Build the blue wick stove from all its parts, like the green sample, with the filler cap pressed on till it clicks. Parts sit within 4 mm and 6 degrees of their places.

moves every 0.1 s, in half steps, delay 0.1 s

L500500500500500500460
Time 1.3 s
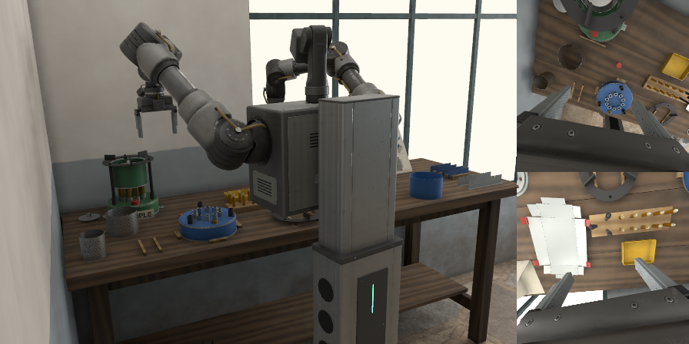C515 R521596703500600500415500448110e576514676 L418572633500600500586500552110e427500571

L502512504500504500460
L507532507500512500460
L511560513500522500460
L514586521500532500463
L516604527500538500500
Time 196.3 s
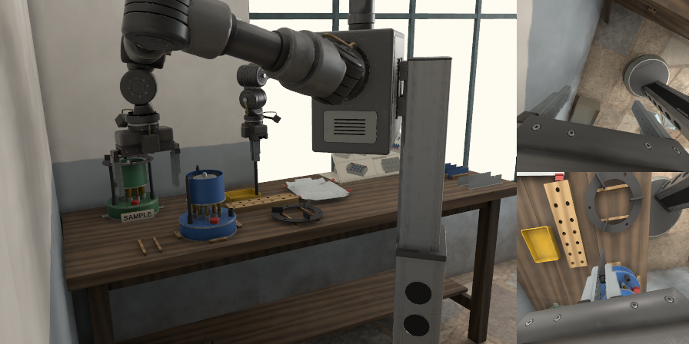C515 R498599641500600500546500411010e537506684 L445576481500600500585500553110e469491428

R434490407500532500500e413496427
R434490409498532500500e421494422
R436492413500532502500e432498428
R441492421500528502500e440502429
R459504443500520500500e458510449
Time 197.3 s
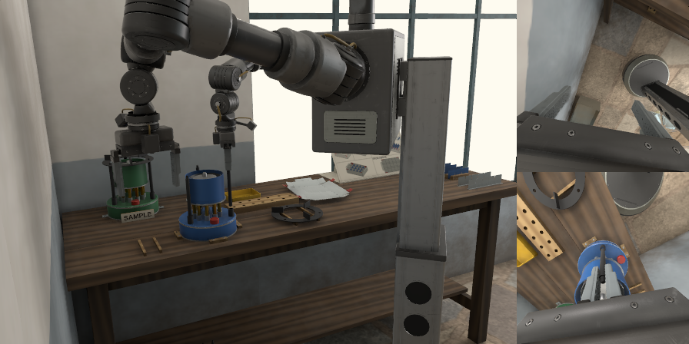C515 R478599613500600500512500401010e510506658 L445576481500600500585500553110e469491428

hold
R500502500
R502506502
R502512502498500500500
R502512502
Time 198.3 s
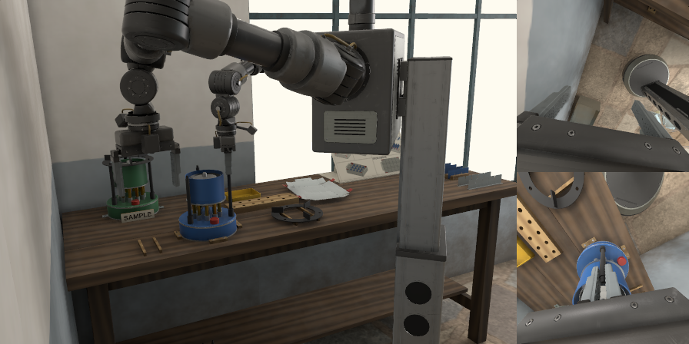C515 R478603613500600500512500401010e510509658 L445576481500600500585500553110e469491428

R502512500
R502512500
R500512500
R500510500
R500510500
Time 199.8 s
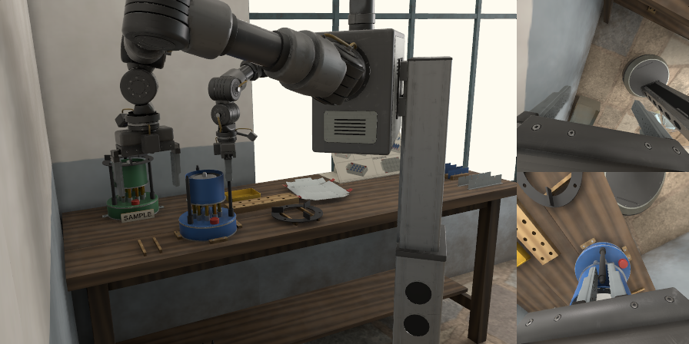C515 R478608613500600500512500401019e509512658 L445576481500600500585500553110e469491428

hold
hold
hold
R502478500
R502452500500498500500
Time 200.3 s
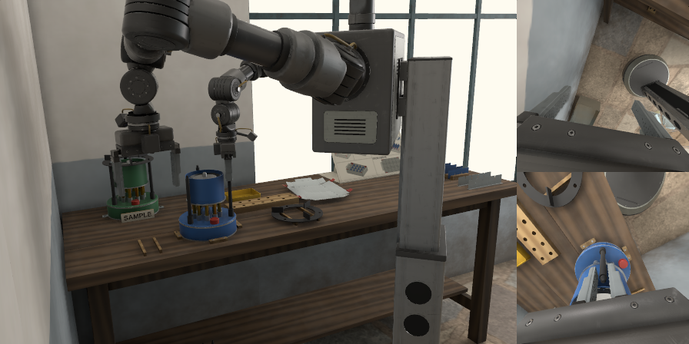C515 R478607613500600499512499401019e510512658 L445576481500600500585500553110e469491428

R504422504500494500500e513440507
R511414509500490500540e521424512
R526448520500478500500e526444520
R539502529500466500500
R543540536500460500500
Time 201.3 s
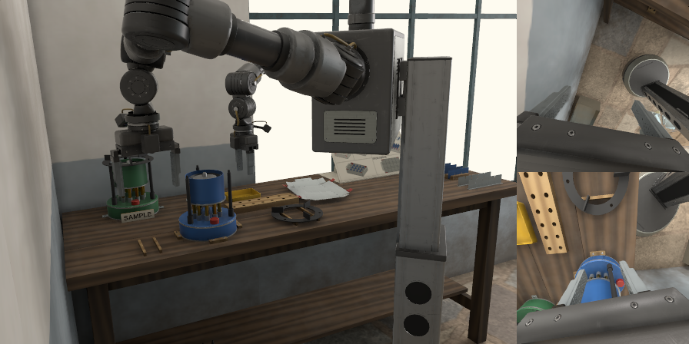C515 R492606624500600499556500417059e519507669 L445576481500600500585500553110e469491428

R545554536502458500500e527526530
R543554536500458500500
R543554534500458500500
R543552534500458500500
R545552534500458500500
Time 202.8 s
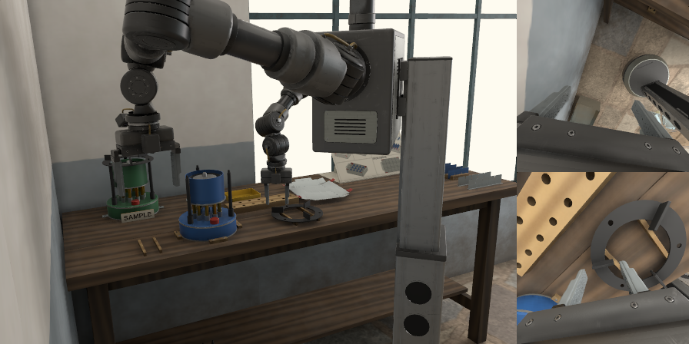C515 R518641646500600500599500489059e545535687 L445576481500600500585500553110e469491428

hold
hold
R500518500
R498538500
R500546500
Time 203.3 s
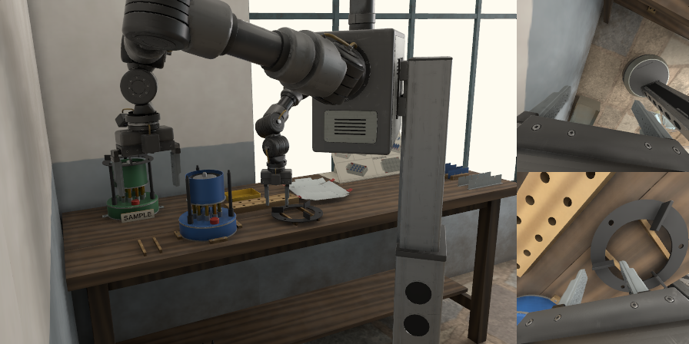C515 R518643646500600500599500490059e545535687 L445576481500600500585500553110e469491428

R500538500
R500522500
R500508500
hold
R502500500502500500460
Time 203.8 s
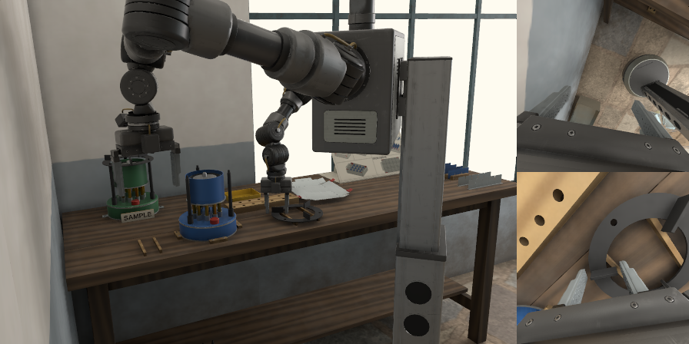C515 R518650646500600499599500490059e544541686 L445576481500600500585500553110e469491428

R500500500502500500460
R500500500500500500460
R500500500500500500460
R500496500500500500490
R500480500500500500490
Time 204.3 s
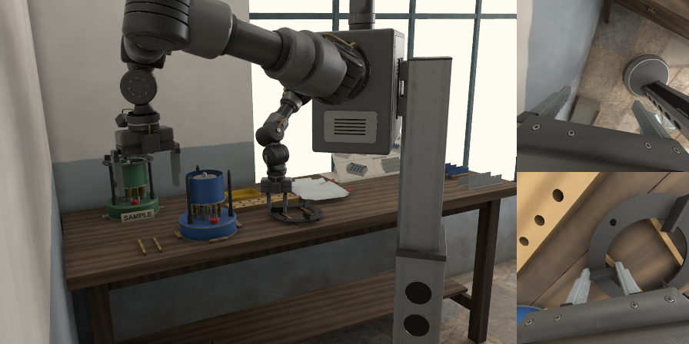C515 R518650646500600500599500490045e544541686 L445576481500600500585500553110e469491428

R498456500500500500490
R494422499
R490398495e493430509
R481386492e486420505
R473384488e482418500
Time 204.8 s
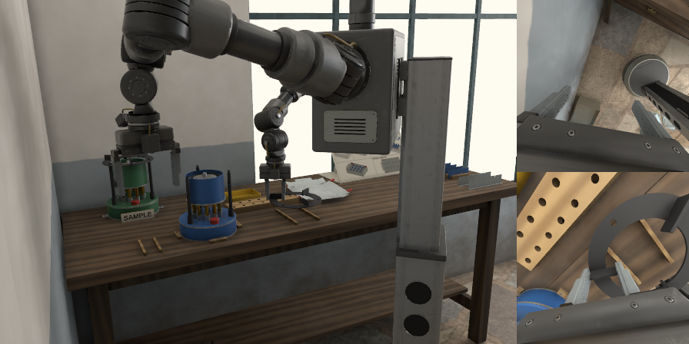C515 R516634645499600500599501490045e545532688 L445576481500600500585500553110e469491428

R459388486e473422490
R448394482e466426483 Le500500500
R436404475e458436474
R425412470e451438466
R415424467e442446455
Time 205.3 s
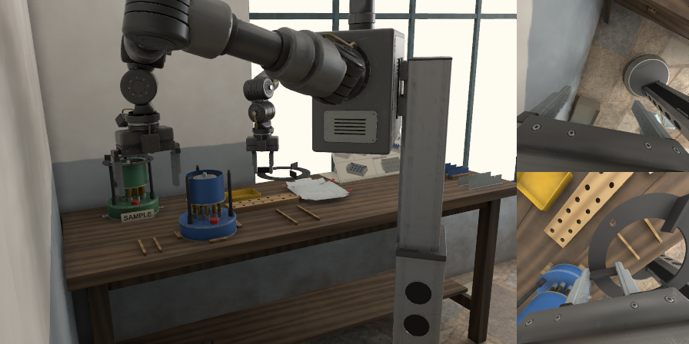C515 R502606640499600500599501490045e536511683 L445576481500600500585500553110e469491428

R409436466e439452449
R400446462e435462441
R396458463e432474436
R392466461e432478430
R392472459500502500500e431468416
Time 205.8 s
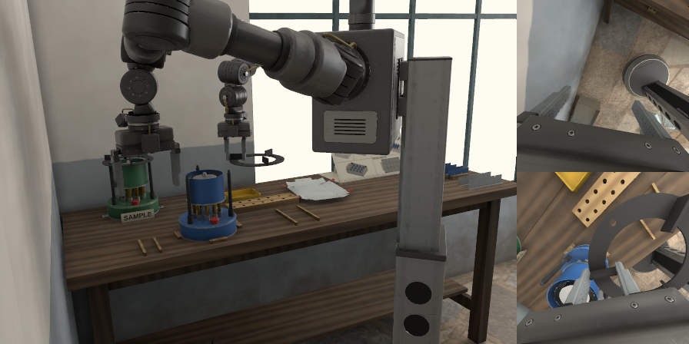C515 R480595632500600500599500490045e523503672 L445576481500600500585500553110e469491428

R394476459e434472411
R392478459e436484405
R392478461e439496403
R392484461e438506391
R405504464e445520392
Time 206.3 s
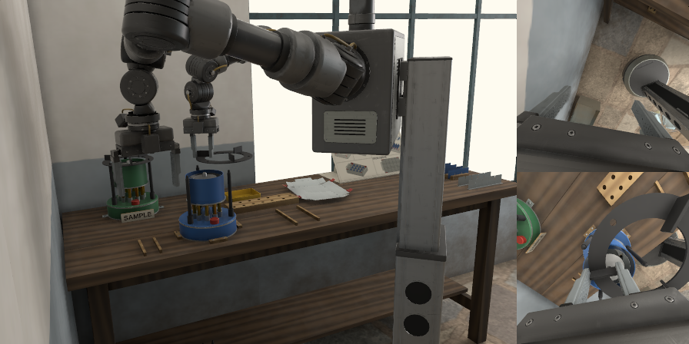C515 R453589622500600500599500489045e507499650 L445576481500600500585500553110e469491428

R421528471
R452540482
R479538494
R500524502
R504508504
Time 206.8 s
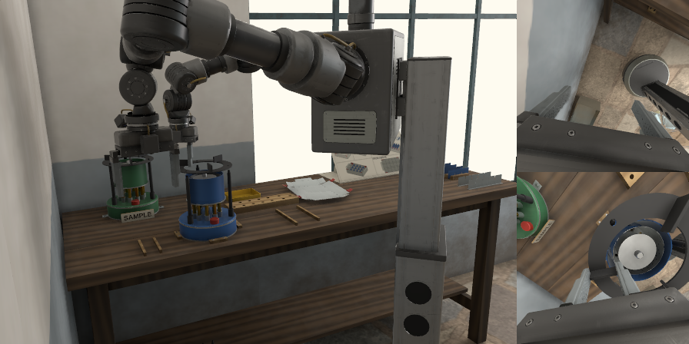C515 R439597617499600500599501489045e497507631 L445576481500600500585500553110e469491428

hold
hold
R502498500500500496500
R502498500
hold
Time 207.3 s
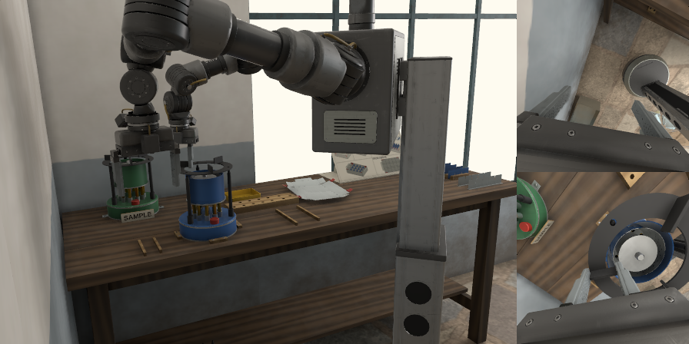C515 R439597617500600500599500489045e497507630 L445576481500600500585500553110e469491428

hold
hold
hold
R504496500
hold
hold
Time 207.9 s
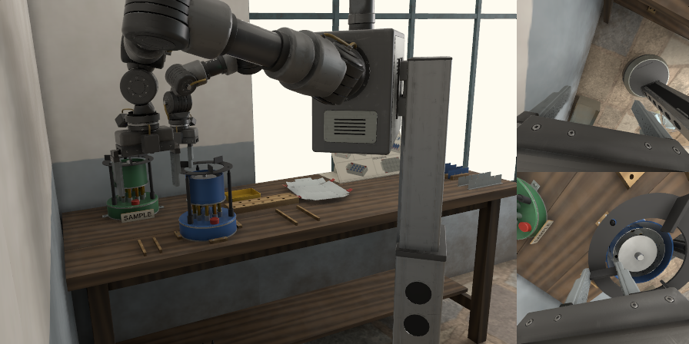C515 R439597617500600500599500489045e497507630 L445576481500600500585500553110e469491428

hold
R504498500
R504502498500498498500
R504506498
R502508498
R502508500
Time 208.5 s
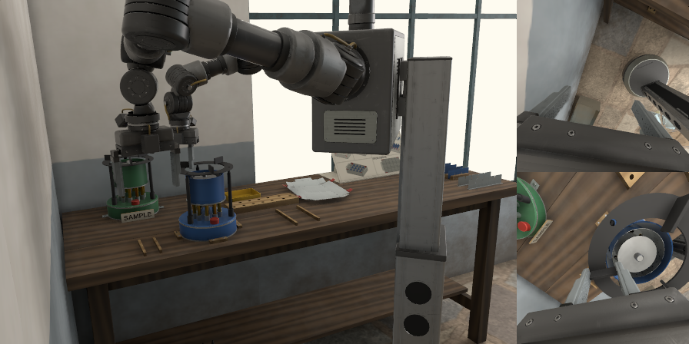C515 R440598617500600500599500490045e497508630 L445576481500600500585500553110e469491428

R502508500
R502508500
R502508500
R502508500500500500510
R502504500500500500508
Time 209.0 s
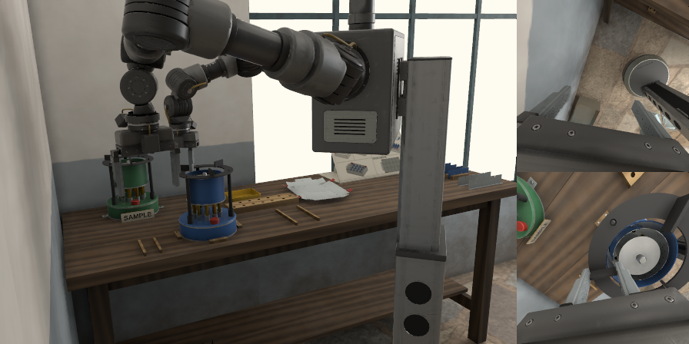C515 R439601617500600500599500490045e497510630 L445576481500600500585500553110e469491428

hold
hold
hold
hold
hold
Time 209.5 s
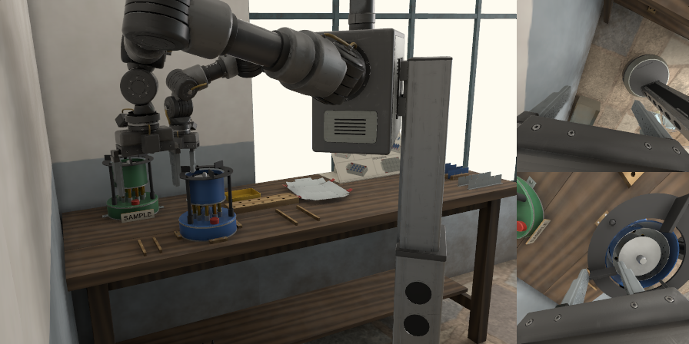C515 R440601617500600500599500490053e497510630 L445576481500600500585500553110e469491428

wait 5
R500480500
R502456500
R510426501
R526414502500500500540
R557420505500500500540
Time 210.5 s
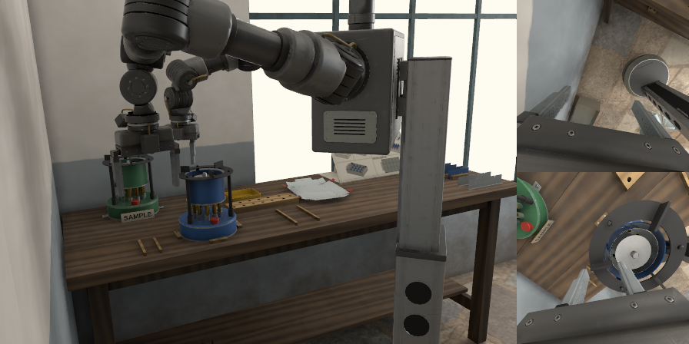C515 R442589617500600500599500490053e499501634 L445576481500600500585500553110e469491428

R585440509500500500540e551434584
R604458513500500500540e558444589
R613468512500500498533e560456585
R615472510e561464579
R611474510e562456565
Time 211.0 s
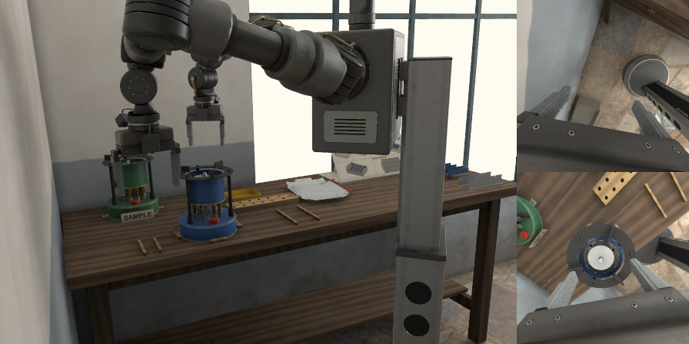C515 R466578619499600500599501490109e512489654 L445576481500600500585500553110e469491428

R611474510e563456557
R613474508e563464555
R615474510e563472553
R613474510e562476549
R607476511e560480543
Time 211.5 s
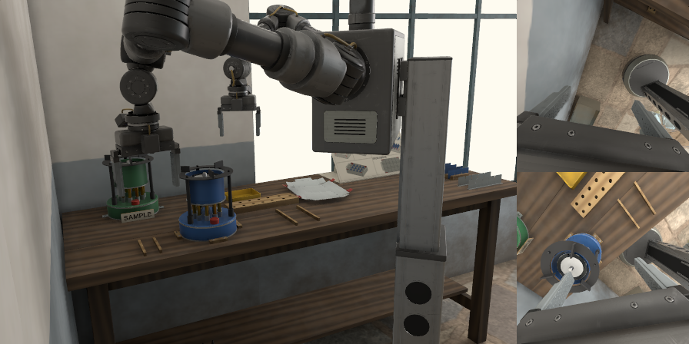C515 R493571622499600500599501490110e528480667 L445576481500600500585500553110e469491428

R597480510e555482535
R569496506e536492525
R540512503e515504515
R516516501
hold
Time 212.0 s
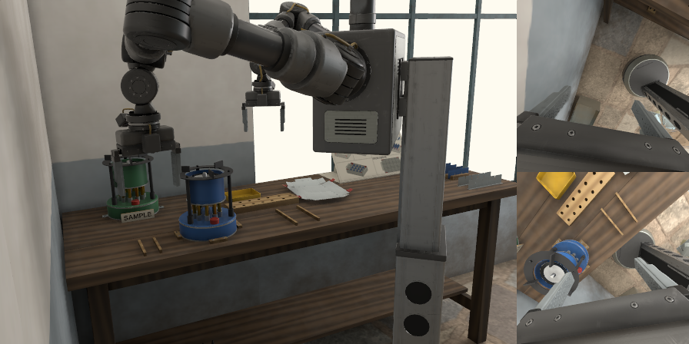C515 R508570623500600500599500490110e536479673 L445576481500600500585500553110e469491428

hold
hold
hold
hold
hold
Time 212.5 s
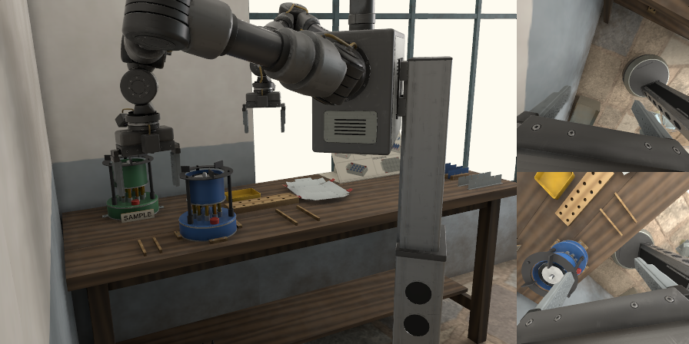C515 R508571623500600500599500490110e536479673 L445576481500600500585500553110e469491428

hold
hold
hold
hold
hold
hold
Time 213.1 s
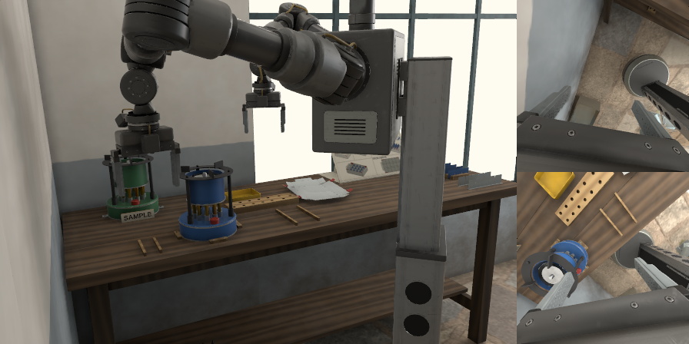C515 R508571623500600500599500490110e536479673 L445576481500600500585500553110e469491428

hold
hold
hold
hold
hold
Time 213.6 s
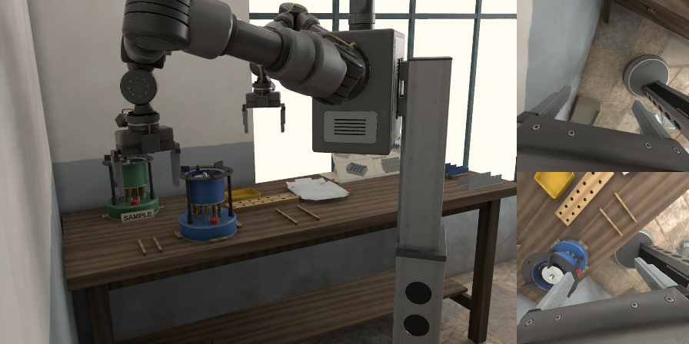C515 R508571623500600500599500490110e536479673 L445576481500600500585500553110e469491428

done
